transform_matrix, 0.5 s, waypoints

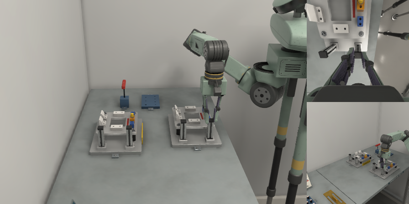R 457 209 113, 0 1 -100, -99 -14 0, 19. Base. Camera 527 1350 669, 11 -91 -40, -99 -12 -1
matrix: 0.140 -0.990 0.002 0.457 -0.990 -0.140 0.009 0.209 -0.009 -0.004 -1.000 0.113; gripper: 0.019
base: 0.000 0.000 0.000

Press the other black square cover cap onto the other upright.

matrix: 0.140 -0.990 0.003 0.457 -0.990 -0.140 0.009 0.209 -0.008 -0.004 -1.000 0.110; gripper: 0.029
